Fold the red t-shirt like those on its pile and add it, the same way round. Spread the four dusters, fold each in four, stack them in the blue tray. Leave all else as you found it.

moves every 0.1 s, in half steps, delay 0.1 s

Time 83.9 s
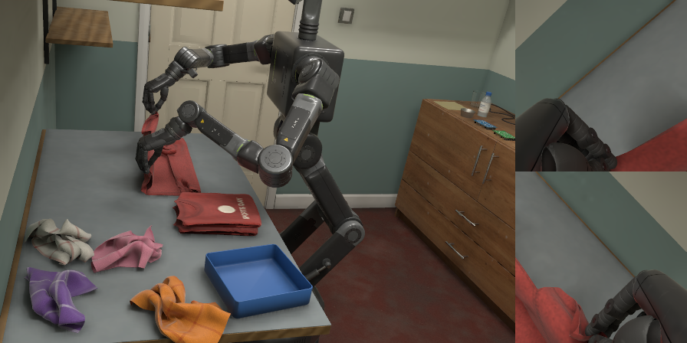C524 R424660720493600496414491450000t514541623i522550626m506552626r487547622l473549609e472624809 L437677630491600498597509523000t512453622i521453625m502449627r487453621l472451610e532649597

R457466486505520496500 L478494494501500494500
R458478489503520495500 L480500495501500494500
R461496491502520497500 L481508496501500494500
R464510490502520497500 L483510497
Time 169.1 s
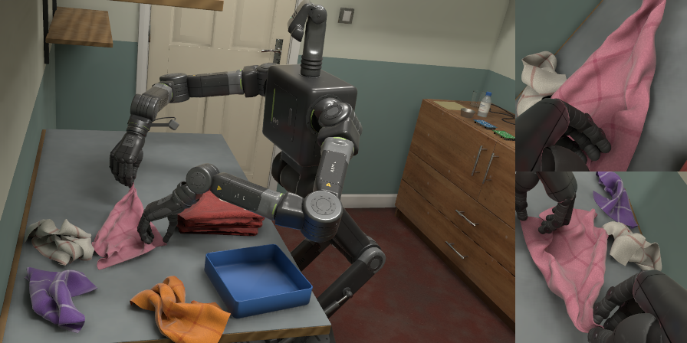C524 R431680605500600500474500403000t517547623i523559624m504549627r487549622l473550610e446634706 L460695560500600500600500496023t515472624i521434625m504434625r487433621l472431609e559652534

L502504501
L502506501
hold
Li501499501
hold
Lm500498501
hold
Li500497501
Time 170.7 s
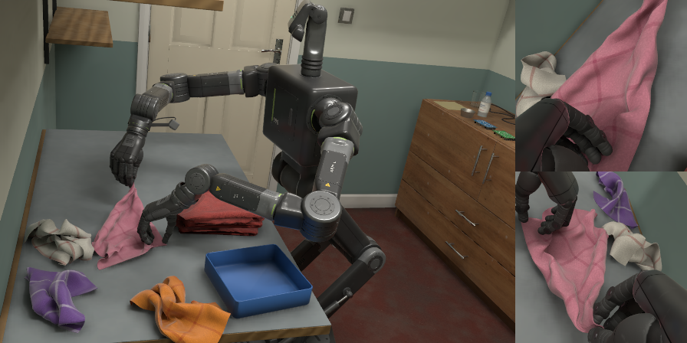C524 R432679605500600500474500403000t517547623i523559624m504549627r487549622l473550610e446634705 L459695560500600500600500496020t514474625i521439625m504439625r487439621l472438609e558652535

L495504501i500504500m500505500r500505500l501506500
Li500504500m500505500r500505500l501506500
Li500504500m500504500r500505500l500506500
L502506501i500504500m500505500r500505500l500506500
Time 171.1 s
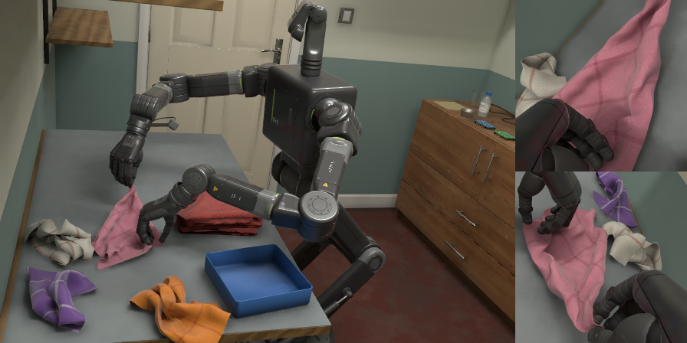C524 R431680605500600500474500403000t517547623i523559624m504549627r487549622l473550610e446634706 L458696560500600500600500496012t515472624i521445625m504445625r487445621l473445609e557652535

Li500504500m500505500r500505500l500505500
Li500504500m500505500r500505500
Li500504500m500500499r500504500
Li500504499m500499499
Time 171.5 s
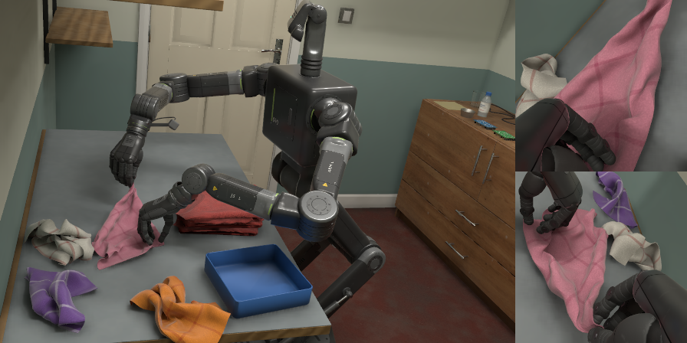C524 R431679605500600500474500403000t517547623i523559624m504549627r487549622l473550610e446634706 L457695560499600500600501496009t515472624i521449625m504448626r487450622l472451610e557653535

Lt501484496i499506497m501505498
Lt503470489i499514493m501510496
Lt505461481i498518490m501512494
Lm501510495
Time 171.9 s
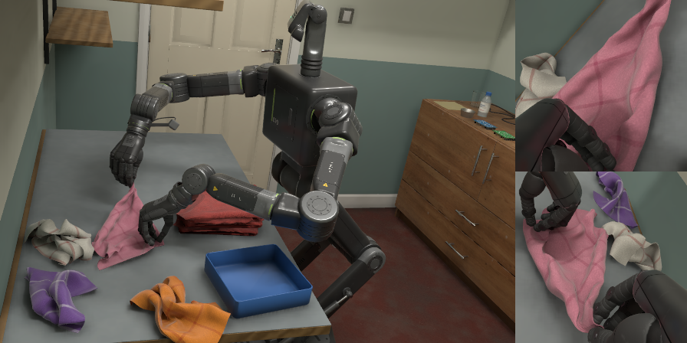C524 R432679605500600500474500403000t517547623i523559624m504549627r487549622l473550610e446634706 L458696560500600500600500496000t513465623i518453624m504452624r487453622l472451609e557653535

Lt507465483i501519491
Lt506472486
Lt506472486i498519490m502508497
L501494503500500500500t507472485i497520489m502509496
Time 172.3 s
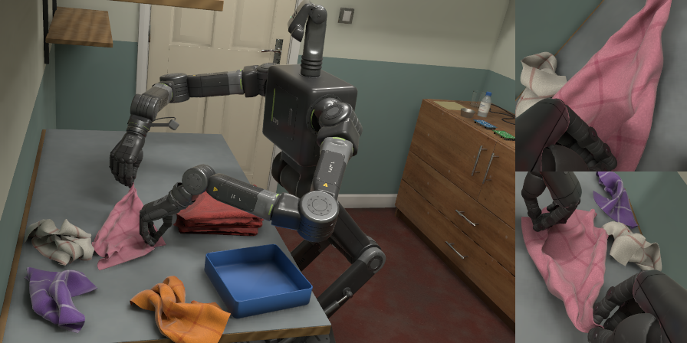C524 R431679604500600500474500403000t517547623i523559624m504549627r487549622l473550610e446634706 L458696559500600500600500496000t513456621i521454624m503455623r487453622l472451609e557653535

L501486503t507471484
L498474503
L497464501
L497458501m500510494
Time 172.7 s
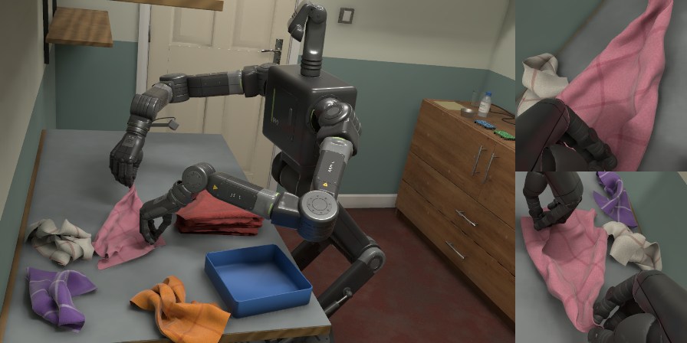C524 R431680604500600500474500403000t517547623i523559624m504549627r487549622l473550610e446634706 L457693560500600500600500496000t514456621i521453625m505454624r487453622l472451609e556651534

L500466500
L499480502
L500492500i497518490m500506495r500496500l500497500
Ll500496500
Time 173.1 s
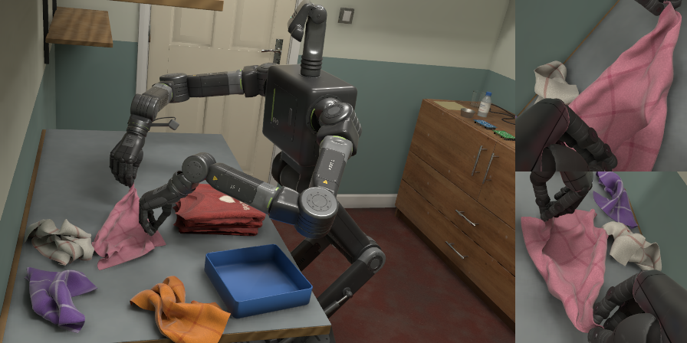C524 R431679605500600500474500403000t517547623i523559624m504549627r487549622l473550610e446634706 L457687559500600500600500496000t514456621i521453625m505454624r487453622l472451609e555650534

Lt505475486i497516491m500505496
L501498503500506500500t504482490i499511494m499501498r500496500l500495500
L501498503500512500500t501501498i501495500m499492500r500491500l499490501
L502498504499518502500t500520503i499480502m499477504r500487500l499487500
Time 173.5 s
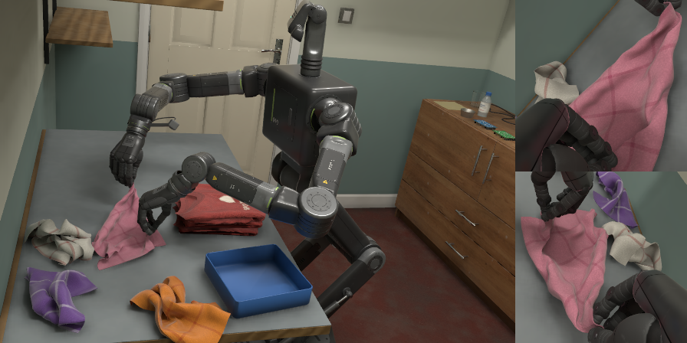C524 R431679605500600500474500403000t517547623i523559624m504549627r487549622l473550610e446634706 L457687559500600500600500494000t514454620i524453624m504452624r487449621l472447609e555650534

L502498504501522503500t499528504i499475503m499482502r500484500l500485500
L502498504502524501500t500523504i498482502m500485501r500488500
L503498502502526501500i498492500l501493499
L502498504499528502500
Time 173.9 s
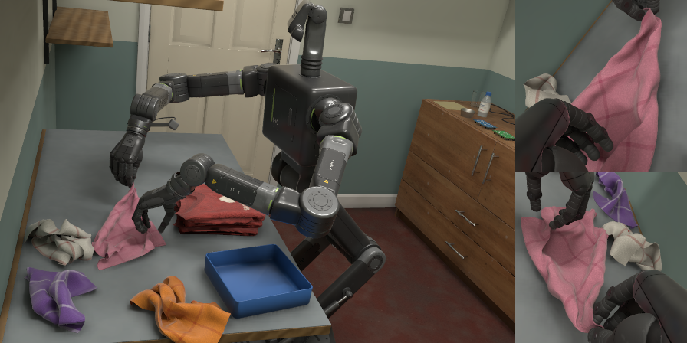C524 R431679605500600500474500403000t517547623i523559624m504549627r487549622l473550610e446634706 L457688560499600501597501478031t514477623i523430626m503431626r487431621l472430610e556649534

L502498504499530502500t500500501
L503498506502532501500l500499500
L503498506502532501500t501499501i499501499m501500499
L503500506501532503500
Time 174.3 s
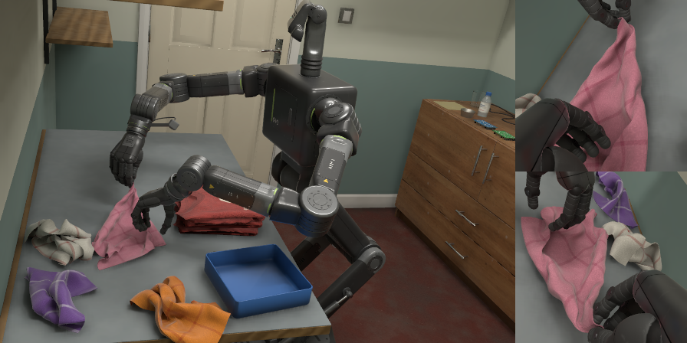C524 R431680605500600500474500403000t517547623i523559624m504549627r487549622l473550610e446634706 L458688560498600501590502457034t514478624i522429626m503429626r487429621l472427609e555649534

L505500508501532503500
L505502508502532501500
L505502508500530500500
L505504508500530500500
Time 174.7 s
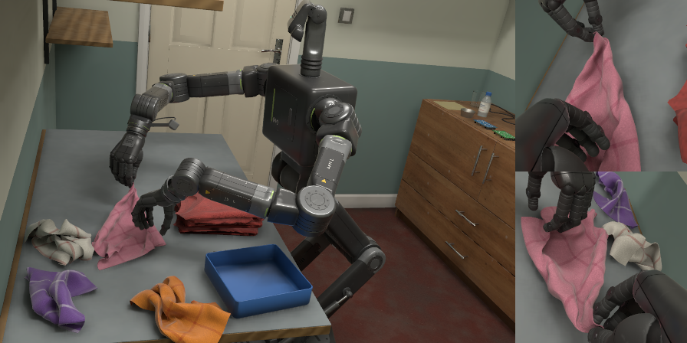C524 R431679604500600500474500403000t517547623i523559624m504549627r487549622l473550610e446634706 L458688561497600502580504440033t515477624i521430625m504429625r487429621l472427609e553649534

L505504508499530502500
L505504508501528503500
L506504506502524501500
L506516506500522500500
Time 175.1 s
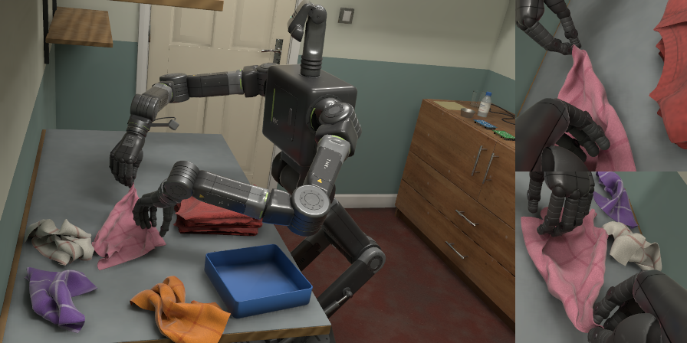C524 R431680605500600500474500403000t517547623i523559624m504549627r487549622l473550610e446634706 L459690562497600503564505424033t515477624i521430625m504429625r487429621l472427609e550650536

L505530508500520500500
L505530508500512500500
hold
hold
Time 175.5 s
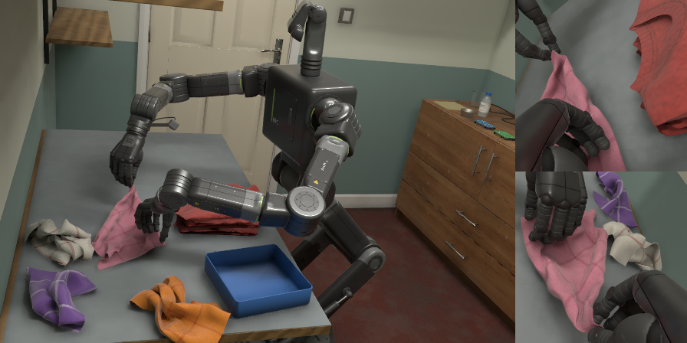C524 R431680605500600500474500403000t517547623i523559624m504549627r487549622l473550610e446634706 L460695563497600504555505417033t515477624i521430625m504429625r487429621l472427609e549652537

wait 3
L500496500
hold
L500496500500502500500
hold
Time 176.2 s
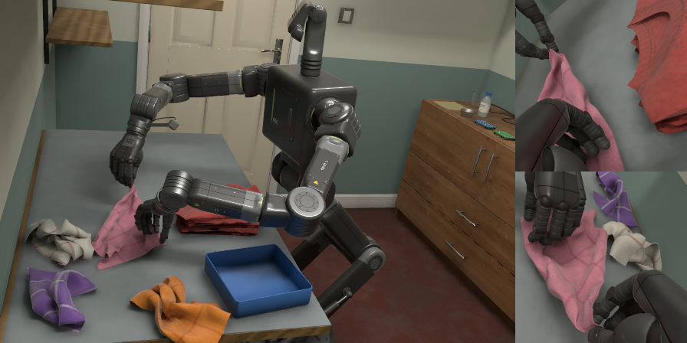C524 R431680605500600500474500403000t517547623i523559624m504549627r487549622l473550610e446634706 L460695563497600504556505417033t515477624i521430625m504429625r487429621l472427609e548652537

L501498503
hold
hold
L502502501
L502504501
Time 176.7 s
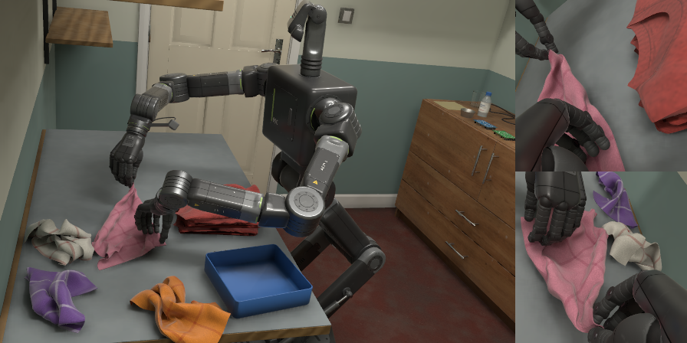C524 R431680605500600500474500403000t517547623i523559624m504549627r487549622l473550610e446634706 L460695563497600504555505417033t515477624i521430625m504429625r487429621l472427609e548652537

L501506503
L501506503
Lt500499500
hold
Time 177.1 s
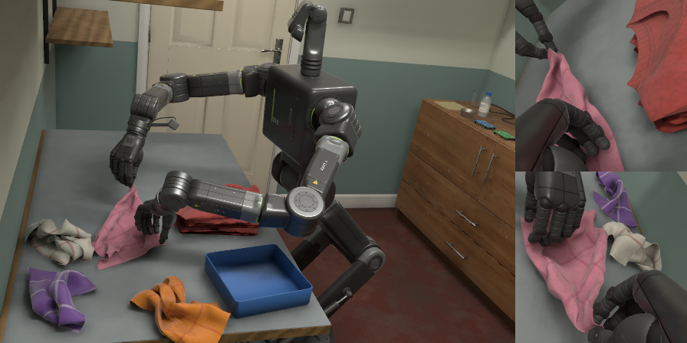C524 R432679605500600500474500403000t517547623i523559624m504549627r487549622l473550610e446634706 L460695563497600504555505417033t515477624i521430625m504429625r487429621l472427609e548652537

hold
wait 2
L501506503498500499500
L501506503496500495500t499499500
L501506503496500495500
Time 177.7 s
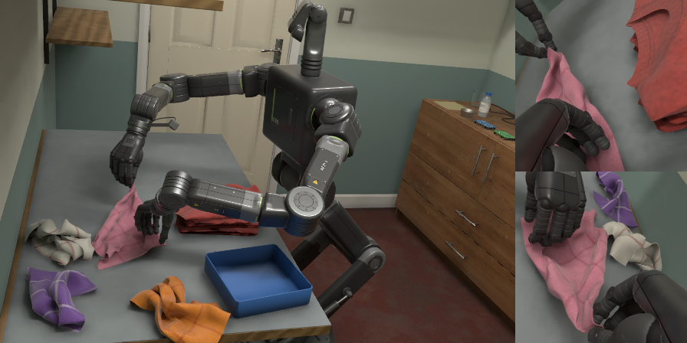C524 R432680605500600500474500403000t517547623i523559624m504549627r487549622l473550610e446634706 L459695563498600502555503417032t516477624i521430625m504429625r487429621l472427609e548652537

L501506503498500496500
L503506502498500499500
hold
hold
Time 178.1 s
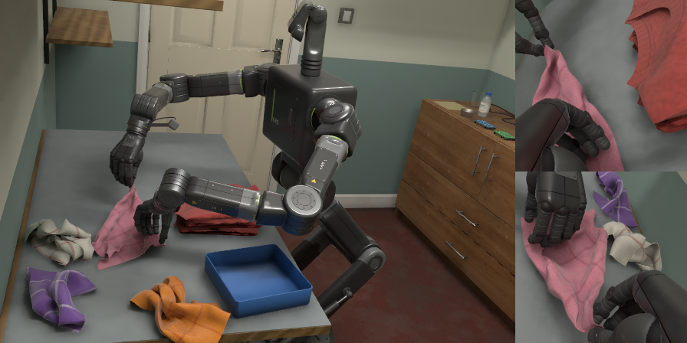C524 R431679605500600500474500403000t517547623i523559624m504549627r487549622l473550610e446634706 L459696563500600500555500417032t515477624i521430625m504429625r487429621l472427609e547651538

Lm500500501
Li500499501
Lt499498500
hold
Li501499500m499500500
Lt499498500i501502500m499502500r500501500l500501500
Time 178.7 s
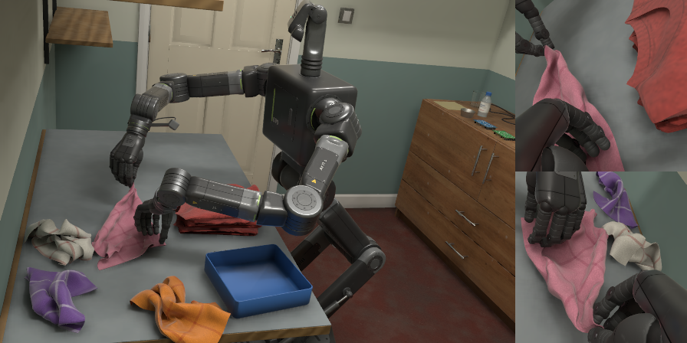C524 R431679605500600500474500403000t517547623i523559624m504549627r487549622l473550610e446634706 L459695563500600500555501417032t515477624i521430626m504430625r487430621l472427609e547651538

L501506503t500494500i500506500m500505500r500505500l500505500
L500506504
L500506504i500507500m500505500r500505500l500505500
L501506505t500498500i500507500m500505500r500505500l500505500
L501506505i500507499m500505499r500505500l500505500
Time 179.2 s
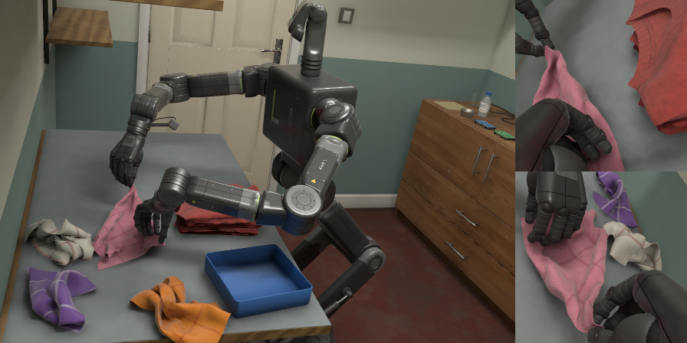C524 R431679605500600500474500403000t517547623i523559624m504549627r487549622l473550610e446634706 L459695564500600500555500417026t515476625i521436626m504435625r487435621l472433609e546651538

L501506505i500508499m500506500r500505500l500505500
L501506505t500498499i500508499m500505500r500505500l500505500
L499506506m500505500r500505500l500505500
L499504506i500506500m500505500r500505500l501505500
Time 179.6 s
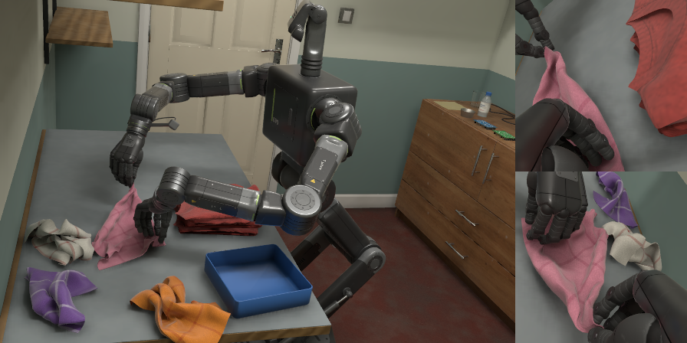C524 R431679605500600500474500403000t517547623i523559624m504549627r487549622l473550610e446634706 L459695564500600500555500417020t515478625i521444626m504442625r487442622l472440609e546652538

L499504506i500506500m500505500r500505500l501505500
Li500506499m500505500r500505500l500505500
L502506504i500506498m500505500r500505500l500505500
Lm500505500r500505500l500505500
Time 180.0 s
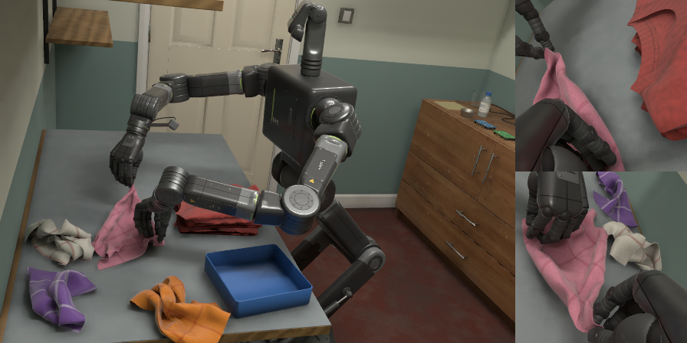C524 R431680605500600500474500403000t517547623i523559624m504549627r487549622l473550610e446634706 L458695565500600500555500417014t515477625i521450625m504447625r487448622l472445609e545652538

Lm500506500r500505500l500505500
Lt500492499i500499500m500501499
Lt502476494i499507497m501504497
Lt504463486i498515493m501507495
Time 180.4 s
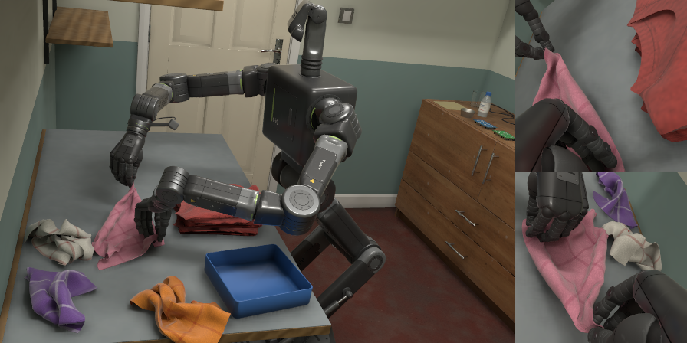C524 R431679605500600500474500403000t517547623i523559624m504549627r487549622l473550610e446634706 L458696565499600500555501417007t515474624i521452624m504451625r487453622l472451609e546652538

Lt505460481i497520490m501509495
hold
L503504499t504464482i498522489m501510496
Li497522488
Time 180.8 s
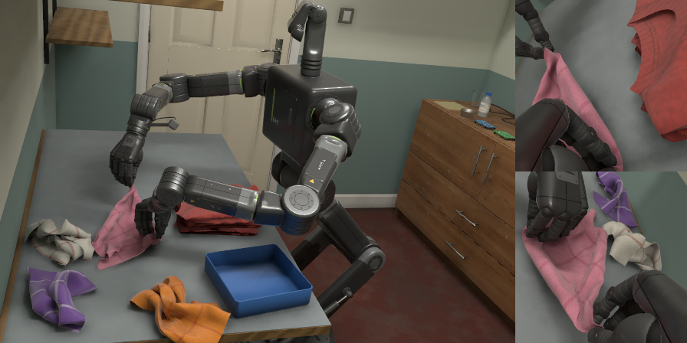C524 R431679605500600500474500403000t517547623i523559624m504549627r487549622l473550610e446634706 L458696565500600500555501417000t516466623i521452625m504453624r487453622l472451609e546652538

Lt504463482m501511495
Lt505462481i497522488
hold
Lm501511494
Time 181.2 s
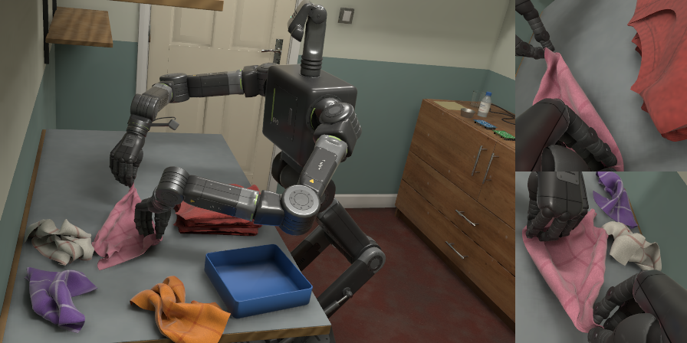C524 R431679605500600500474500403000t517547623i523559624m504549627r487549622l473550610e446634706 L458696565500600500555501417000t516465623i521452625m505453625r487453622l472451609e545652538

L502498501500500500500t504462481
L500490500
L501482498
L498468499
L497456498t504462480
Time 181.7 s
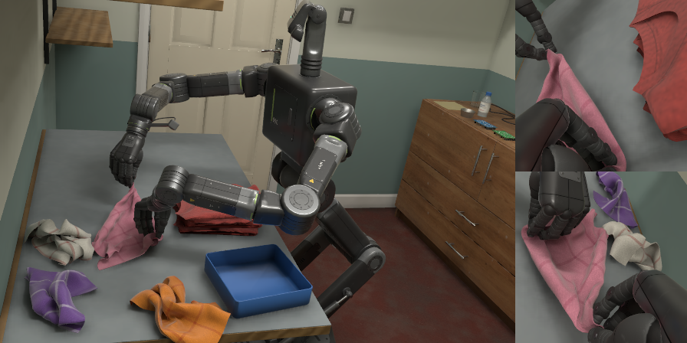C524 R431680604500600500474500403000t517547623i523559624m504549627r487549622l473550610e446634706 L458693565500600501555501417000t516465624i522451625m505453625r487453622l472451609e545651538

L494452499
L494452499
L494456499
L494462499
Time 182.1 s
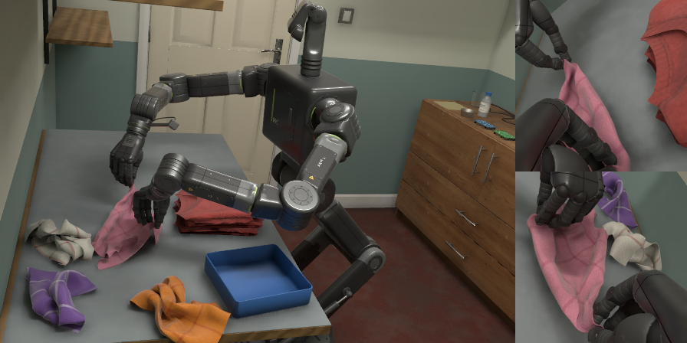C524 R431679605500600500474500403000t517547623i523559624m504549627r487549622l473550610e446634706 L456684564499600501555501417000t516465624i522451625m505453625r487453622l472451609e543647537

L497474501
hold
hold
hold
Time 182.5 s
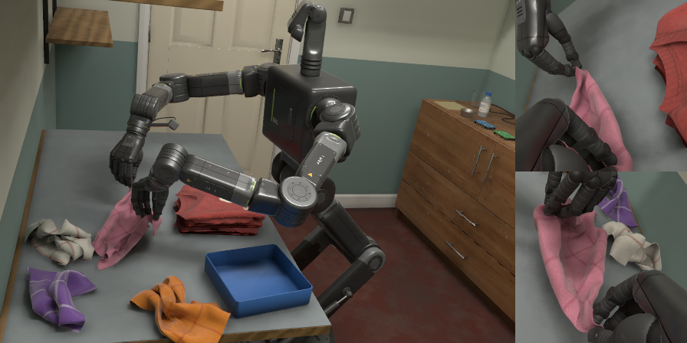C524 R431680605500600500474500403000t517547623i523559624m504549627r487549622l473550610e446634706 L456680564500600501555501417000t516465624i522451625m505453625r487453622l472451609e542646537

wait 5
R498480503496500502500 L497480498503496502500
R495462504492498502500 L492460498507494504500
R491446507489498503500 L490444497508492507500
R490442508487498502500 L489442498508490507500
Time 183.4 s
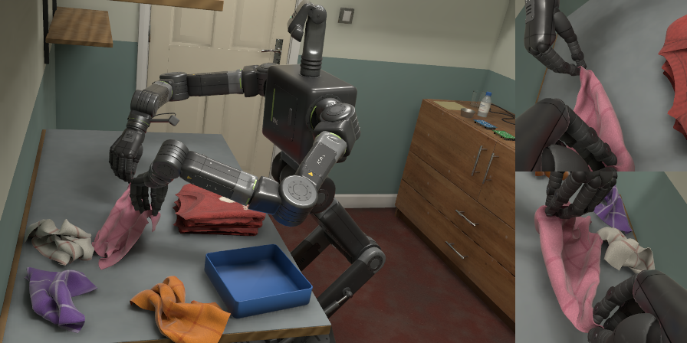C524 R430674605499600496475496403000t517547623i523559624m504549627r487549622l473550610e446633708 L454674563497600504558505419000t516465624i522451625m505453625r487453622l472451609e542644537

R488434509485498502500 L485434498511488509500
R484430511484498504500 L484430500513486510500
R483430513484498504500 L481428500512486512500e497478494
R482428515484498504500 L480428502510486511500
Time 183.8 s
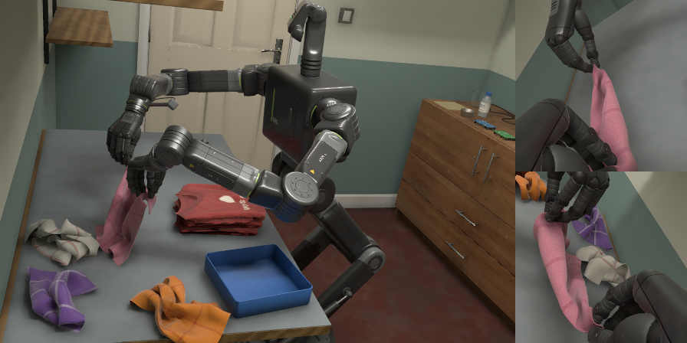C524 R427660606496599485476485404000t517547623i523559624m504548626r487549622l473550610e445630713 L450661563490599512565515425000t516465624i522451625m505453625r487453622l472451609e542641536

R481426517484498504500 L479424504512486512500
R479426520484498504500e500480528 L478424506512486512500
R478430522484498504500e501482526 L477428512511486513500
R474430524482500503500e502482529 L475430515511486513500
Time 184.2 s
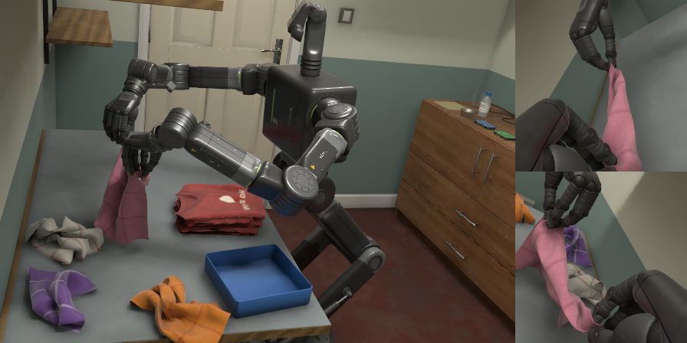C524 R422646609494596474478473406000t517547623i523559624m504548626r487549622l473550610e445626719 L445646564481596518570526434000t516465624i522451625m505453625r487453622l472451609e540637535

R473434526485500502500e502488524 L472432520511486513500
R475436527485500502500e503492523 L472436523511486513500
R475442527486498504500 L472440523509486512500
R475446527486498504500 L475444522508488510500
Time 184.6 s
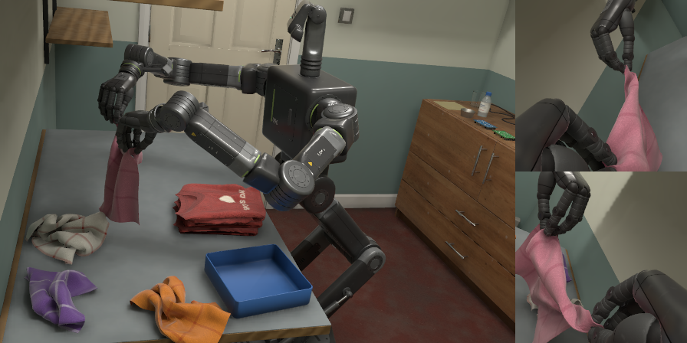C524 R417633614492593463479462410000t517547623i523559624m504548626r487549622l473550610e446624723 L439633568470593522573537443000t516465624i522451625m505453625r487453622l472451609e537634536

R479454524489498503500 L478452522508490510500
R483462520490500501500 L480460518507492509500
R490476513 L488476512
L497490505501498503500
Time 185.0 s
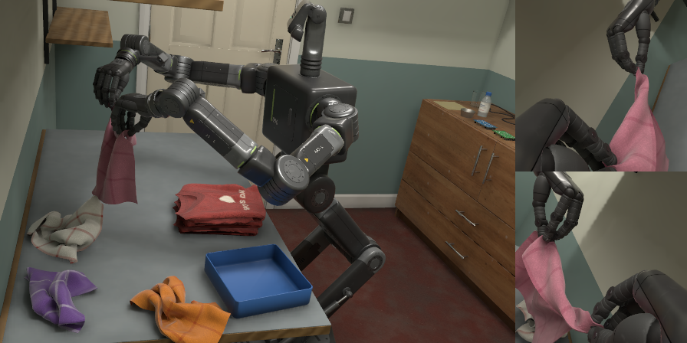C524 R413626618491590457480456412000t517547623i523559624m504548626r487549622l473550610e446623726 L435625572465590525574543449000t516465624i522451625m505453625r487453622l472451609e534633537

R502496501
hold
hold
hold
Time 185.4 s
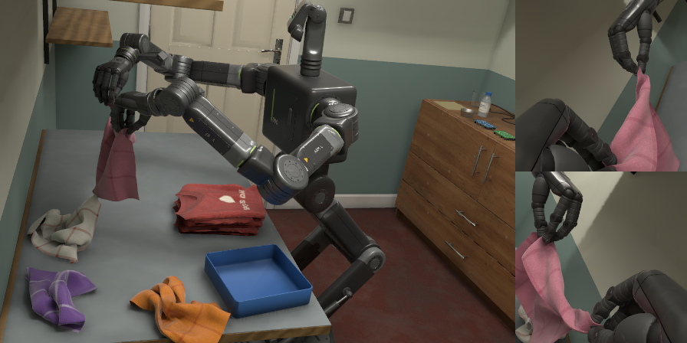C524 R413625618491590457480456412000t517547623i523559624m504548626r487549622l473550610e446623726 L434625572464590525574544449000t516465624i522451625m505453625r487453622l472451609e534633537

hold
R504498500 L504498500
R505498499
hold
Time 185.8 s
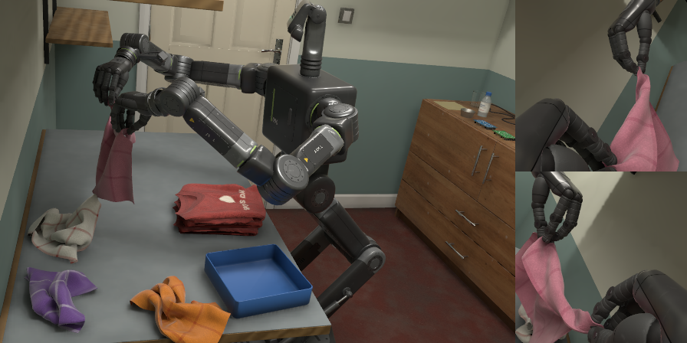C524 R413625618491590457480456412000t517547623i523559624m504548626r487549622l473550610e446623726 L435625572464590524574543449000t516465624i522451625m505453625r487453622l472451609e534633537

R503498499
hold
hold
hold
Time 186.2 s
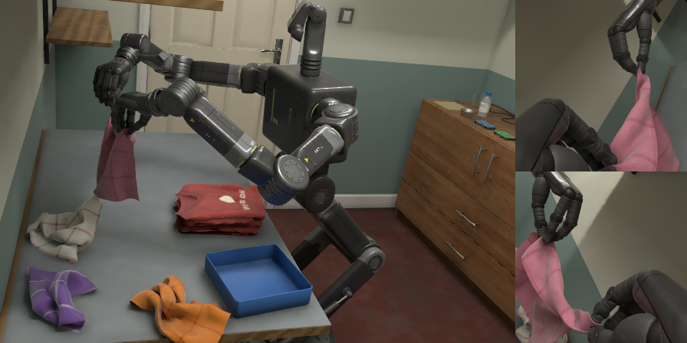C524 R413625617491590457480456412000t517547623i523559624m504548626r487549622l473550610e446623726 L435625572464590524574543449000t516465624i522451625m505453625r487453622l472451609e534633537

hold
hold
hold
hold
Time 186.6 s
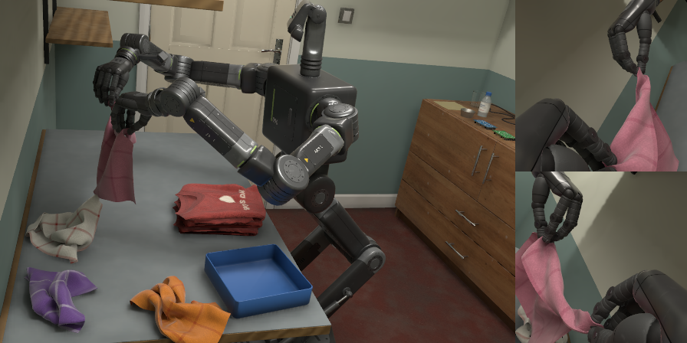C524 R413625617491590457480456412000t517547623i523559624m504548626r487549622l473550610e446623726 L435625572464590524574543449000t516465624i522451625m505453625r487453622l472451609e534633537

hold
hold
hold
hold
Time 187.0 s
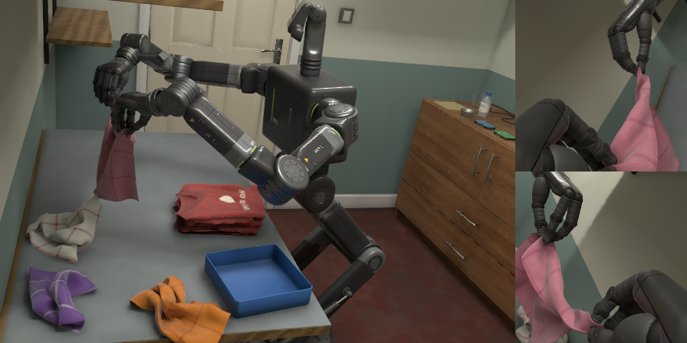C524 R413625617491590457480456412000t517547623i523559624m504548626r487549622l473550610e446623726 L435625572464590524574543449000t516465624i522451625m505453625r487453622l472451609e534633537

hold
hold
hold
hold
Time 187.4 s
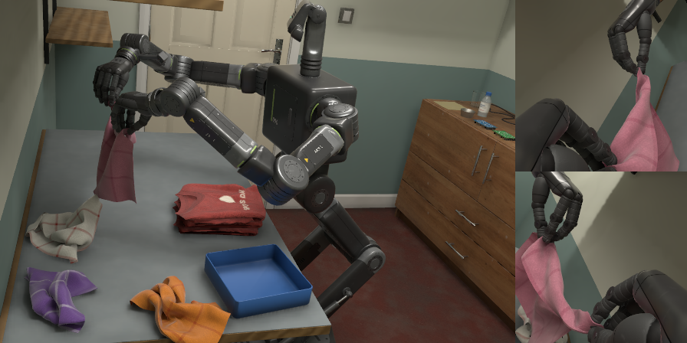C524 R413625617491590457480456412000t517547623i523559624m504548626r487549622l473550610e446623726 L435625572464590524574543449000t516465624i522451625m505453625r487453622l472451609e534633537

B500497497
B499487488
B497472476
B496459464
